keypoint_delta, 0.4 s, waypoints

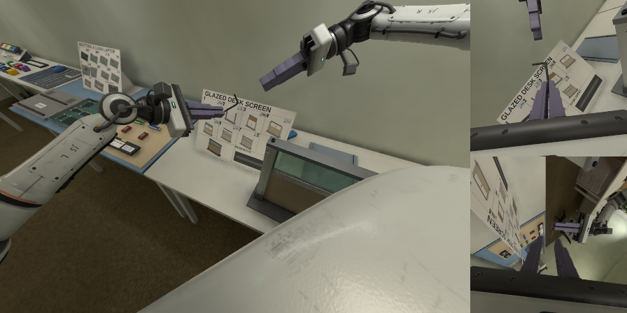R 91 217 464, -85 52 -10, -37 -71 -60, 27. L -50 287 423, 73 40 56, 37 46 -81, 4. Base. Head -28 50. Camera 585, 0 77 64, 100 0 0

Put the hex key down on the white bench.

R500500500500500500500500500 L504609473465575436474590434 B500500500 E501500
